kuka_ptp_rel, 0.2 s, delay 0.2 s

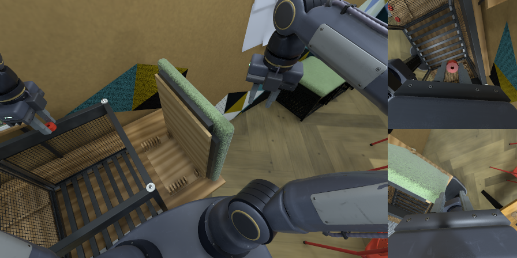R joints -17 -16 -14 102 -24 93 42, 290 -329 526, 3 0 -100, -64 -77 -2, 36. L joints -23 24 -25 79 -10 79 77, 493 254 456, 0 0 -100, 97 -24 0, 29. Torso joints 578. Base. Camera 39 -28 881, 53 -22 -82, -38 -92 0

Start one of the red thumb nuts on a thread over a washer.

R: PTP_REL {A1 0.00, A2 -0.07, A3 0.02, A4 0.03, A5 -0.01, A6 0.03, A7 0.01}
L: PTP_REL {A1 -0.65, A2 6.96, A3 0.66, A4 -8.65, A5 2.25, A6 2.57, A7 5.17}
L: GRIP(23.6)
